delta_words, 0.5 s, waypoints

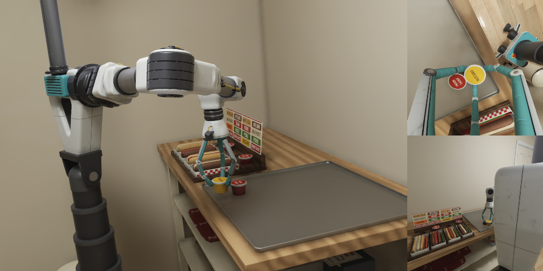R 9 447 1252, 0 100 0, -71 0 70, 47, tips 0 -30 199, 25 15 199, -26 15 200. Base. Camera 504, -2 23 97, 100 10 0

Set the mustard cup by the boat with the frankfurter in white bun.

R left 1 up 41 near 1 tipaway 0 close 15t500506499i492495498m508495498
